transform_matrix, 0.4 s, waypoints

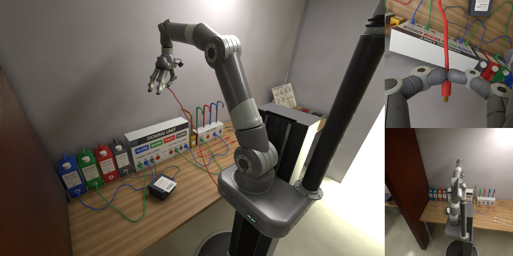R 78 -603 576, 9 -6 -99, 94 34 7, 0, tips 0 -15 158, 30 94 176, 0 7 161, -30 95 176. Base. Camera 529 266 841, -51 -71 -48, -81 59 -1
matrix: -0.338 0.937 0.094 0.078 0.937 0.344 -0.059 -0.603 -0.088 0.068 -0.994 0.576; gripper: 0.000; thumb: 0.000 -0.015 0.158; index: 0.030 0.094 0.176; middle: 0.000 0.007 0.161; ring: -0.030 0.095 0.176
base: 0.000 0.000 0.000

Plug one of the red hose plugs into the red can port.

matrix: -0.337 0.937 0.097 0.142 0.937 0.344 -0.063 -0.620 -0.092 0.070 -0.993 0.581; thumb: 0.000 0.002 0.147; middle: 0.000 -0.020 0.140; ring: -0.030 0.094 0.176
